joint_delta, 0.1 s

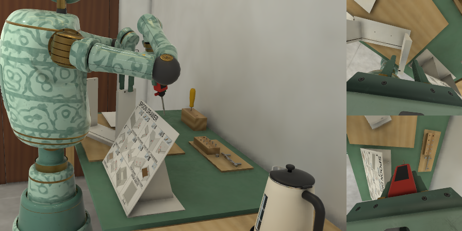R joints 85 35 -63 126 134 -139 -149, 396 -122 350, 25 5 -97, 92 29 26, 42. L joints 80 27 -74 128 135 -134 -3, 317 79 275, -1 0 -100, 47 -88 -1, 44. Torso joints 395. Base. Camera -81 -1507 644, 35 89 -28, 94 -35 7

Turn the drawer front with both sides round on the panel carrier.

R501500500500501500501490 L455504497499453495487500 B500500500
